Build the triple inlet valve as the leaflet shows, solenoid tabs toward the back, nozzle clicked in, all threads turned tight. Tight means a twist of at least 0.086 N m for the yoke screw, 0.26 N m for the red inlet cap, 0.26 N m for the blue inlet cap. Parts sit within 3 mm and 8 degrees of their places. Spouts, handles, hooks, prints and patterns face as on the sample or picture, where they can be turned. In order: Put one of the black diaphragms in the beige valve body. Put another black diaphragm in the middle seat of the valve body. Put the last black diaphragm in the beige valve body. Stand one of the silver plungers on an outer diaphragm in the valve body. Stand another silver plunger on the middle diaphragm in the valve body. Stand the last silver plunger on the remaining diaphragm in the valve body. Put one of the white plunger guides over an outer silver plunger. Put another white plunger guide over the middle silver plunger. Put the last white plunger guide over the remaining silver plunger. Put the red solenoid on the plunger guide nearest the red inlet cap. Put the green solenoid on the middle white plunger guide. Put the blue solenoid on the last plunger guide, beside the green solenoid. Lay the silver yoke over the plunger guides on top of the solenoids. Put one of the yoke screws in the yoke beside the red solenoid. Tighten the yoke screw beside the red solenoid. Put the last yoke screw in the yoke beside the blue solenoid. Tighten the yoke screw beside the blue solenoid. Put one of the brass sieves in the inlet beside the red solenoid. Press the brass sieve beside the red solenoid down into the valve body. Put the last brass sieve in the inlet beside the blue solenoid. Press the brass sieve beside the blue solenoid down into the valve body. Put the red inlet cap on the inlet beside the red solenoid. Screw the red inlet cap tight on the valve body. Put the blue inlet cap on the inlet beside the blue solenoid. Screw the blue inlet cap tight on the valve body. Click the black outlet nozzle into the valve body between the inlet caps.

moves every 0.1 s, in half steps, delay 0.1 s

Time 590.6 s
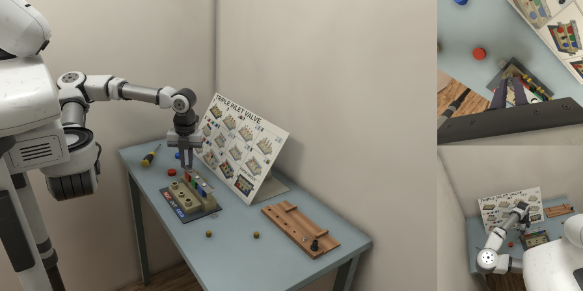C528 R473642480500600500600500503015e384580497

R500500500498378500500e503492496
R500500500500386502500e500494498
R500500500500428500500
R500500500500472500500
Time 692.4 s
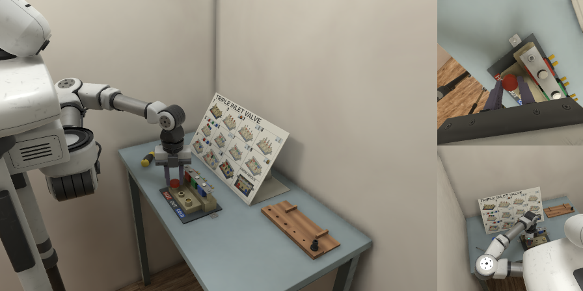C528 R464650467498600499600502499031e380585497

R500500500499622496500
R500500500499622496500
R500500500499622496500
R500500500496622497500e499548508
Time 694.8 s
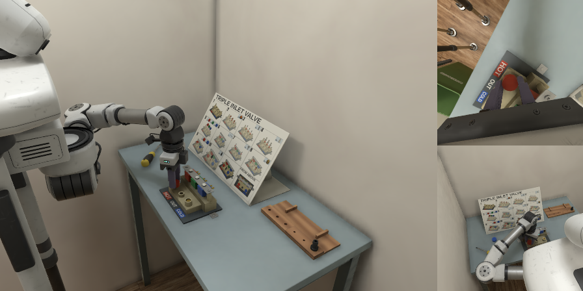C528 R464651467499600500522501598031e382608502

R500498500500500500510
R500498500498500500507
hold
hold
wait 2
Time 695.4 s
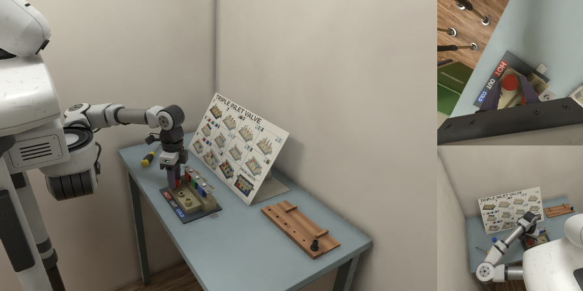C528 R464650467499600499522501598039e382608502

hold
hold
R500500500500450500500
R498500500502400502500
R498500500502378502500
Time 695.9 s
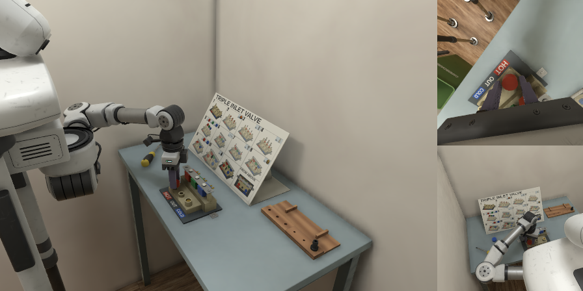C528 R464650467500600499498501600038e382607501

R500500500500378502500
R500500500500378500500
R500500500500378500500
R500500500500378502500
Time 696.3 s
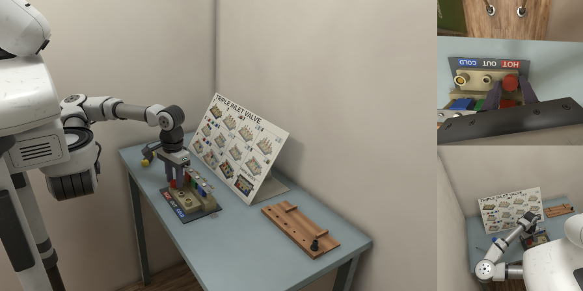C528 R464651467499600499414500552038e380598500

R500500500500378502500
R500500500500378500500
R500500500500378500500
R500500500500376502500
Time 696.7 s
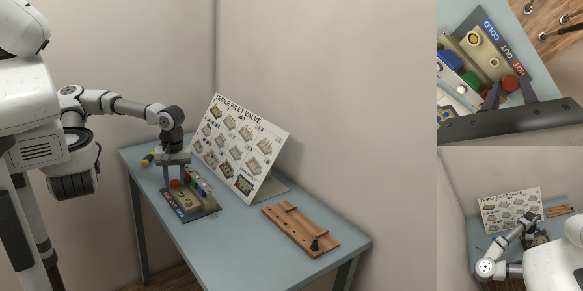C528 R464651467499600499406499466038e379589498

R500502500500376502500e499448484
R500500500500378500500
R500500500500378500500e497484493
R500500500500378502500e500498500
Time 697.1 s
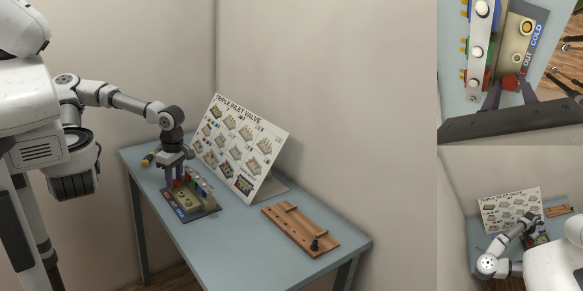C528 R463651467499600499458499409038e379581496

R500500500500378502500e502502500
R500500500502378502500e500498500
R500500498502378500500e500494498
R500500500502378500500e500500500
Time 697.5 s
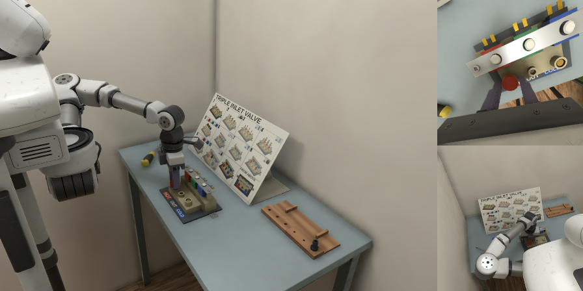C528 R464651467499600499555500416038e379580495

R500500500500378502500e500500500
R500500500500378502500e499508504
R500500500500378502500
R500500500500378500500e500500498
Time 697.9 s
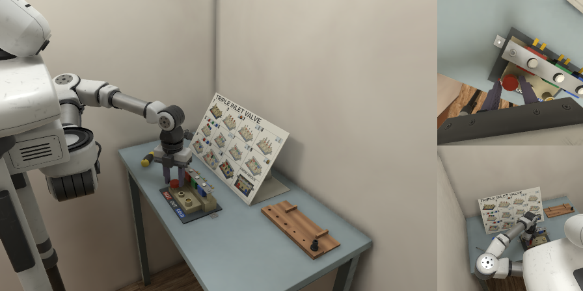C528 R463651467499600499598501479038e379581496

R500500500502376500500e500496498
R500502500500376502500
R500500500500386502500
R500500500500428500500
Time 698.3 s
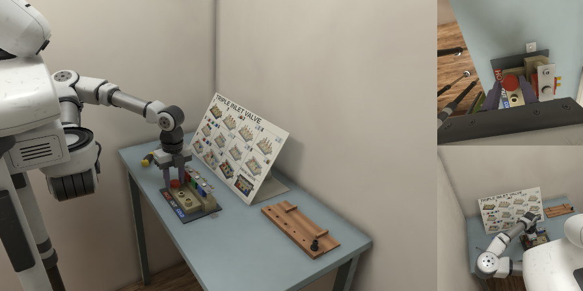C528 R464651467499600499571501570038e379575493

R500500500500472500500
hold
hold
hold
R500500500500502500489
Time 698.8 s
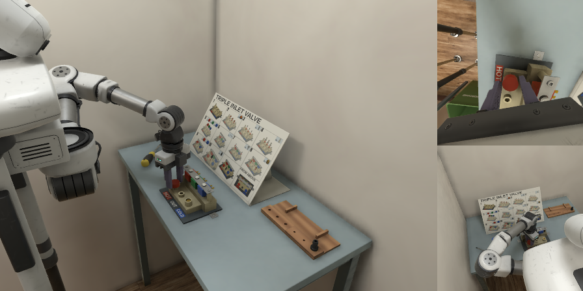C528 R464651467499600499562501579038e379574493

hold
R500500500500500500500
hold
hold
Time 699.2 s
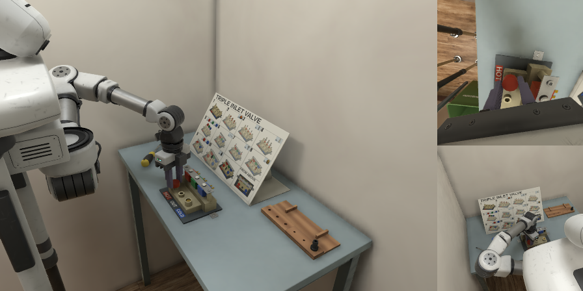C528 R464651467499600499562501578032e379574493

hold
R500500500500526500494
R500500500500574500500e501534514
R500500500500610498500
R500500500500620498500
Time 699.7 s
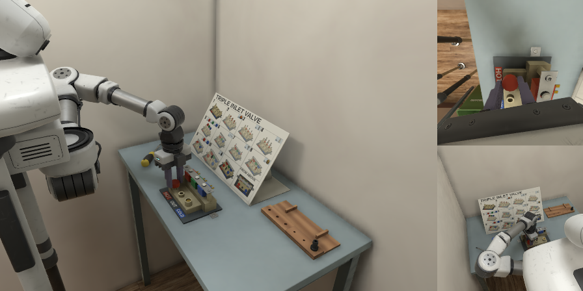C528 R464651467499600499579501561031e380577494

R500500500500622498500
R500500500498622498500e497552516
R500500500498622498500
R500500500498622498500
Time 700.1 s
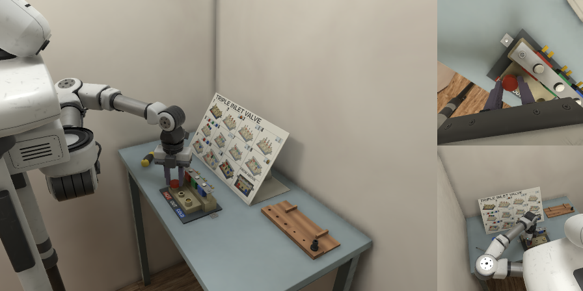C528 R464651467498600499597502477031e380587498

R500500500498622498500
R500500500496622497500
R500500500496622497500
R500500500496622497500
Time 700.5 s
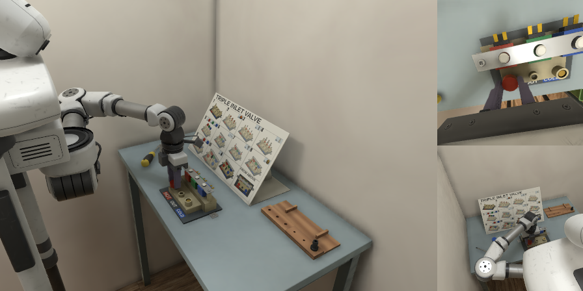C528 R464651467498600500543501410031e381595500

R500500500496624497500e499548506
R500500500496624497500
R500500500496622499500
R500500500496622499500e496502499
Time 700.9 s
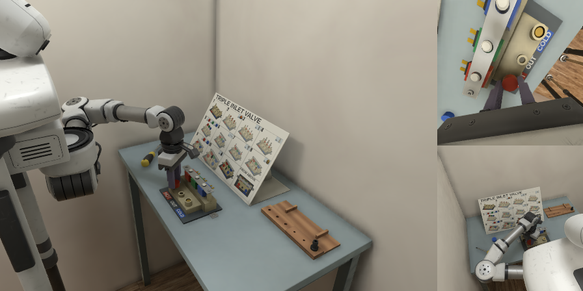C528 R464651467499600500456500410031e381603501

R500500500498622500500
R500500500498622500500
R500500500498622500500e498498500
R500500500500622500500e500482498
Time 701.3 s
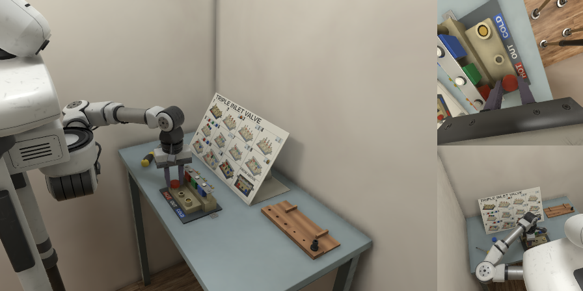C528 R464651467500600500403500478031e382606501

R500500500500622500500
R500500500498624500500e500500500
R500500500500624500500e500490500
R500500500500622498500
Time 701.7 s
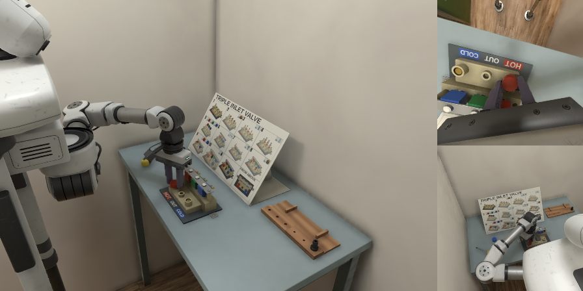C528 R464651467499600499429500571031e382604501

R500500500498622498500
R500498500498622498500
R500498500498596498500
R500498500498548498500
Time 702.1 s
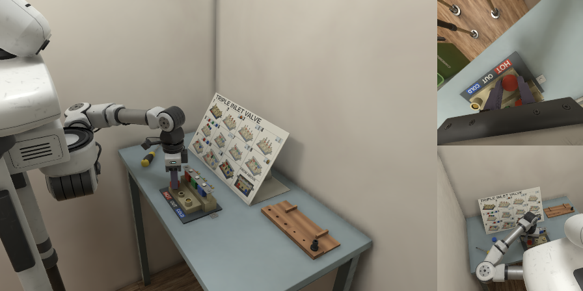C528 R464651467499600500500500600031e383608502

hold
hold
R500498500498500500510
R500498500498500500507
hold
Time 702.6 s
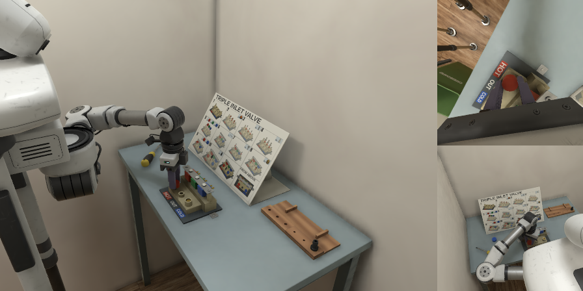C528 R464651467499600500521500598031e383610502

hold
hold
hold
hold
hold
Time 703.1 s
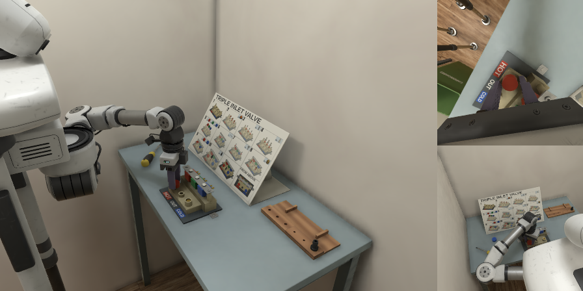C528 R464651467499600499521501598038e383610502

R500500500500452500500
R500500500500402502500
R500500500500380502500
R500500500500380502500
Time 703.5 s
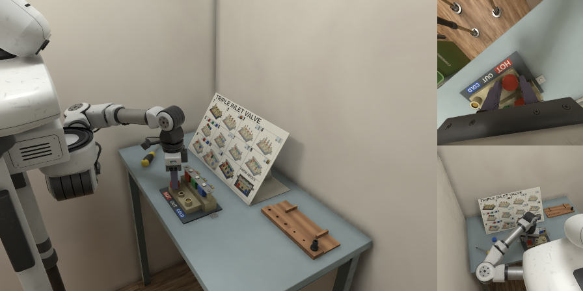C528 R464651467499600499476501597038e382608502

R500500500500380502500
R500500500500378502500
R500500500502378502500
R500500500502380500500
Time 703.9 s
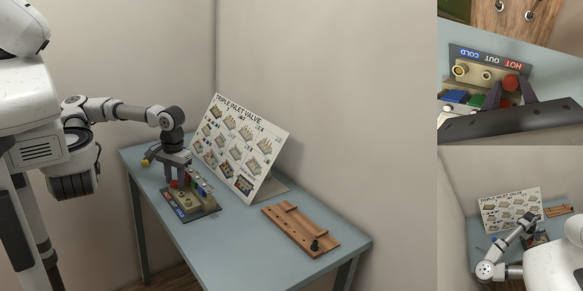C528 R464651467499600499409500543038e381601501

R500500500500380500500
R500498500500380500500
R500498500500380502500
R500500500500386502500
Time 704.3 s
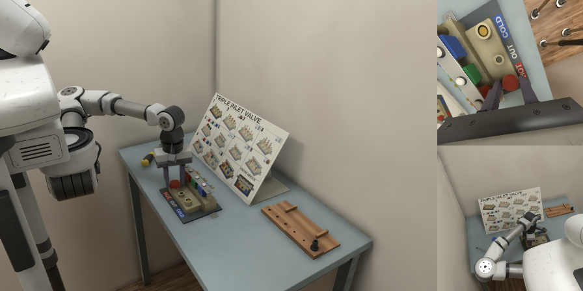C528 R464651467499600500410499457038e380592499

R500500500500428500500
R500500500500472498500
hold
hold
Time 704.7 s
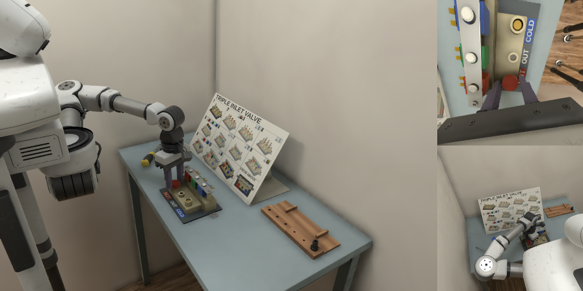C528 R464651467500600499436499423038e379587498

R500500500500502500489
hold
hold
hold
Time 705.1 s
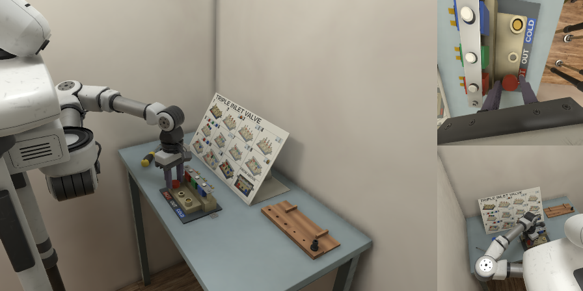C528 R464651467499600499436499423032e379587498

hold
hold
R500500500500506500494
R500500500500534500500
R500500500500564500500
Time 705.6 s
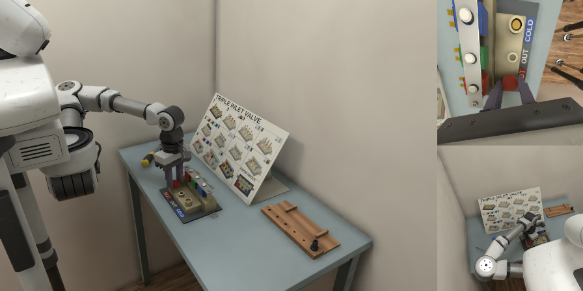C528 R464651467499600499433499426031e379587498

R500500500500578500500
R500500500500582500500
R500500500500582500500
R500500500500580500500
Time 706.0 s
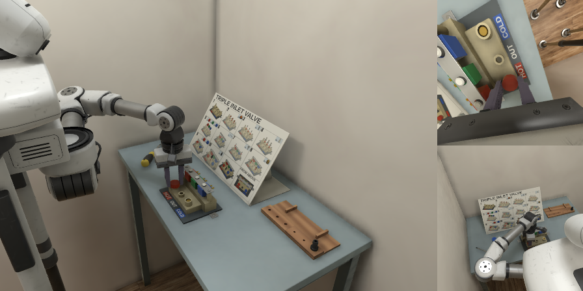C528 R464651467499600499403499474031e380592499

R500500500498570498500
R500500500498560498500
R500500500500554500500
R500500500500554498500
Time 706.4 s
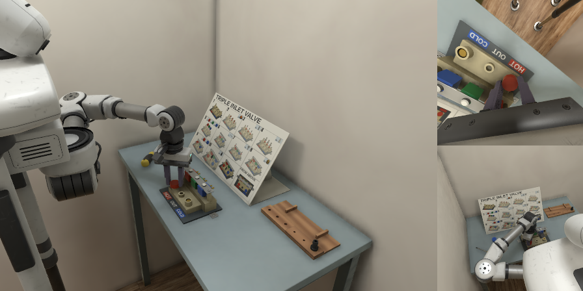C528 R464651467499600499403499523031e380597500

R500500500500554498500
R500500500500552500500
R500500500500552498500
R500500500500552498500
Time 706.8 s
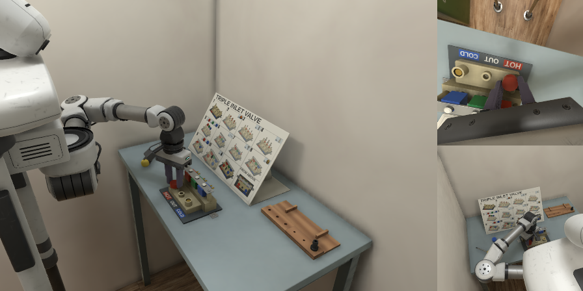C528 R464651467499600499419499558031e381601501

R500500500498554498500
R500500500498554500500
R500498500498554500500
R500498500498552498500
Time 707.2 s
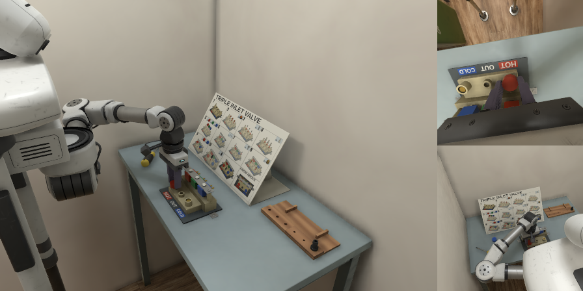C528 R464651467499600499446500584032e382604501

R500500500500488500500
hold
hold
hold
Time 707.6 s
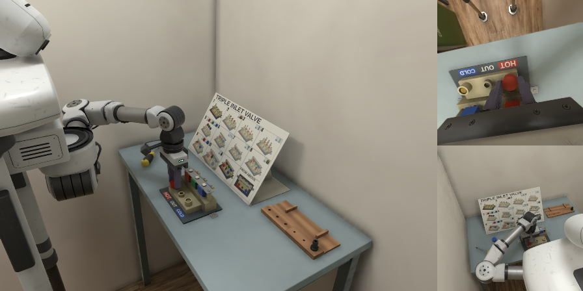C528 R464651467499600499446500584032e382604501

hold
R498500500500514502500
R498500500500526502500
R498500500500522500500
hold
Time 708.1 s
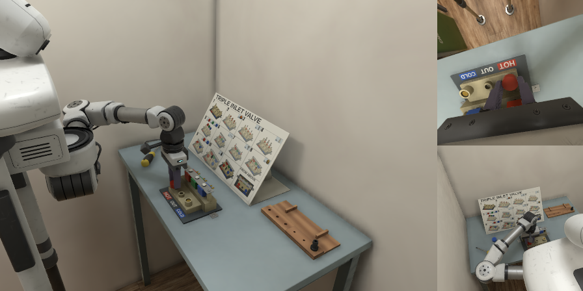C528 R464651467499600499455500589032e382605501

hold
R498500500500502500490
hold
R498500500502504502500
R498500500500512502500
R498500500500518500500
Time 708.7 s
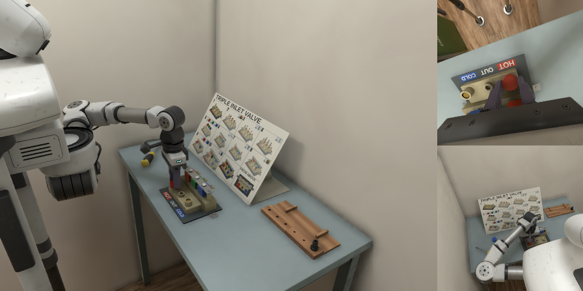C528 R464651467499600499458501591031e382606501

R498500500502516500500
hold
hold
R498500500500508502514
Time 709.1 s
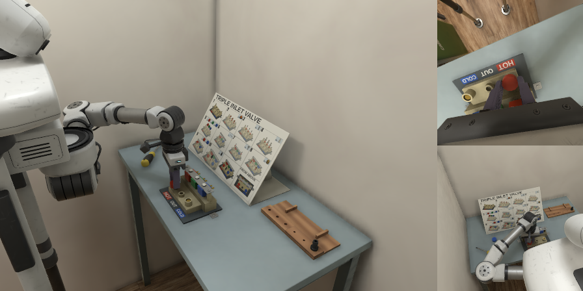C528 R464651467499600499462500593031e382606501

hold
hold
hold
hold
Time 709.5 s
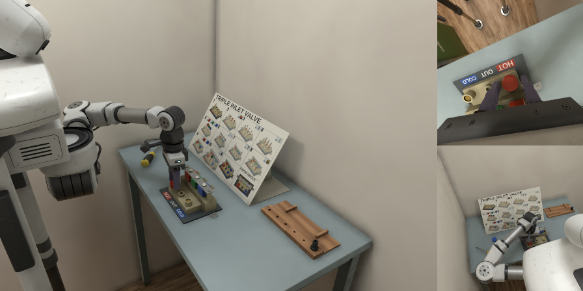C528 R463651467499600499464500593045e382606501

hold
hold
hold
R500490500
R500476502
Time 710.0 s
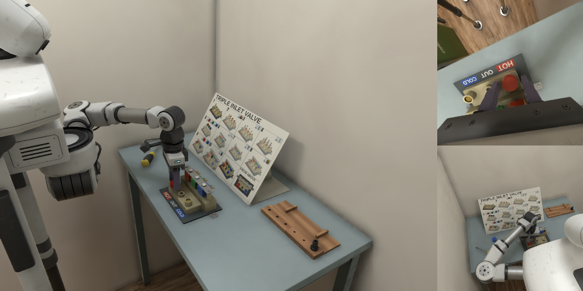C528 R463651467498600499466500594045e382605501

R500458510500494500500e491446492
R500444522500484500500e482428487
R497442550500462500500e473444483
R496452579500442498500e465468481
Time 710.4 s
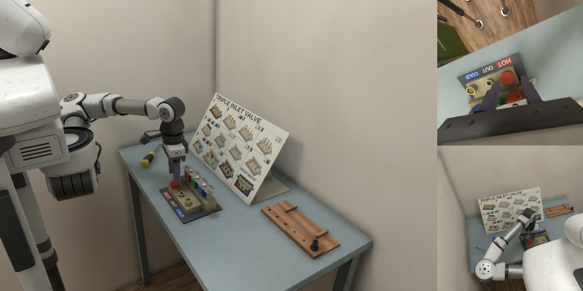C528 R463641470499600499458500591045e379594499

R495468597500428500500e467474482
R495480605500424500500
R495492607502422500500
R495500607502422500500
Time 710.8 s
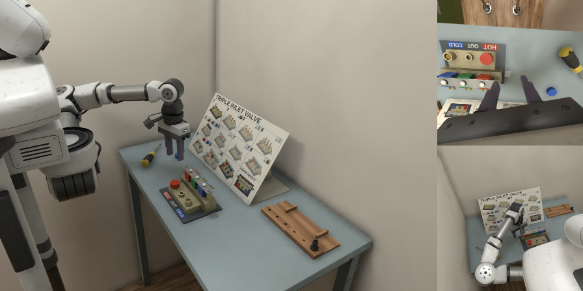C528 R462635488499600498422501563045e374591496

R495506607502422500500
R495512607500422500500
R495522603500426500500
R495536595502430500500
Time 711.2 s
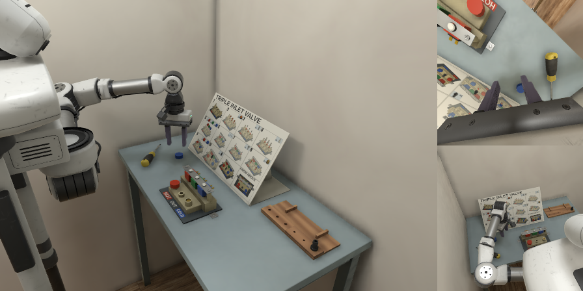C528 R461636511500600499400500510045e373588495

R496552577502444500500
R498562555502460500500
R501560529502478500500
R502550513
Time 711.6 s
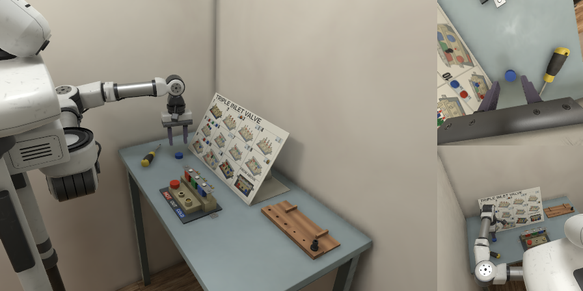C528 R460646527500600499405499468045e375592497

R502536502
R500522500500500498500
R500510498
R500504500500500500500
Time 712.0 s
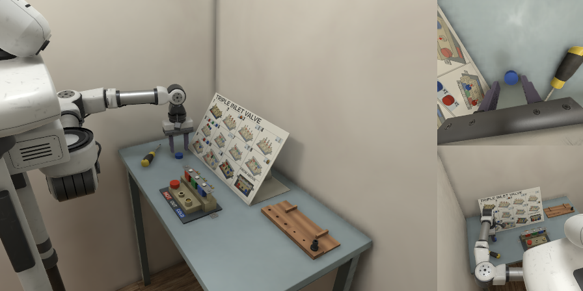C528 R460654529500600499406500465045e375595498

hold
R500500500
hold
hold
R498514500
